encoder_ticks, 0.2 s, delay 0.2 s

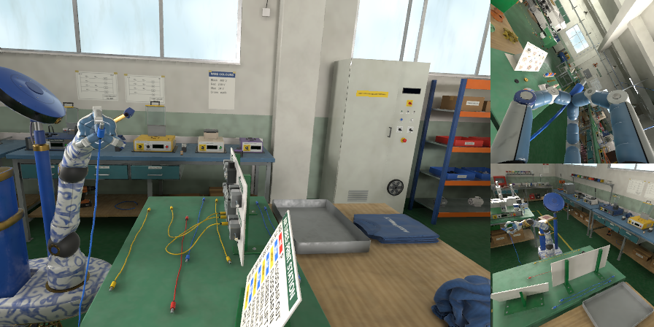R joints 15 12 -43 52 -23 30 87, 398 -490 535, 37 -93 5, -81 -29 50, 4, tips 0 -11 133, 8 4 130, -8 6 133. Torso joints 298. Base. Camera 630 -1165 647, 13 96 -24, 99 -12 4
2222,2179,1559,2639,1791,2390,3038,4,0,-11,133,8,4,130,-8,6,133,298,0,0,2048

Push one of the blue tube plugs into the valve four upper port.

2244,2133,1596,2651,1842,2375,2961,0,0,-9,131,9,5,131,-5,3,130,298,0,0,2048
